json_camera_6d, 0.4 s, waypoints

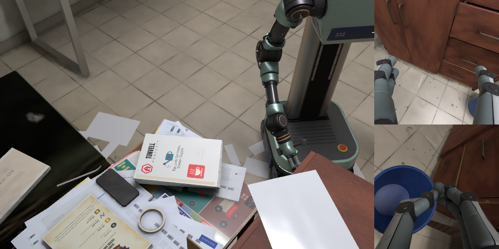R 469 207 1566, 41 91 0, -20 9 -98, 0, tips 0 -2 146, 12 3 147, -12 5 148. L 928 160 1212, -33 93 -14, -93 -30 20, 126, tips 0 75 145, 12 -74 147, -12 -74 147. Camera 1760, -3 -66 -75
{"right": {"position": [0.469, 0.207, 1.566], "rotation": [0.891, -0.399, -0.217, -0.200, 0.085, -0.976], "gripper": 0.000, "thumb": [0.000, -0.002, 0.146], "index": [0.012, 0.003, 0.147], "middle": [-0.012, 0.005, 0.148]}, "left": {"position": [0.928, 0.160, 1.212], "rotation": [-0.141, -0.200, -0.970, -0.933, -0.302, 0.198], "gripper": 0.126, "thumb": [0.000, 0.075, 0.145], "index": [0.012, -0.074, 0.147], "middle": [-0.012, -0.074, 0.147]}}

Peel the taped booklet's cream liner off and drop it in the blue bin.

{"right": {"position": [0.467, 0.250, 1.642], "rotation": [0.881, -0.422, -0.214, -0.216, 0.043, -0.975], "gripper": 0.000, "thumb": [0.000, 0.006, 0.142], "index": [0.012, -0.003, 0.144], "middle": [-0.012, -0.003, 0.144]}, "left": {"position": [0.928, 0.160, 1.212], "rotation": [-0.141, -0.201, -0.969, -0.933, -0.301, 0.198], "gripper": 0.126, "thumb": [0.000, 0.075, 0.145], "index": [0.012, -0.074, 0.147], "middle": [-0.012, -0.074, 0.147]}}
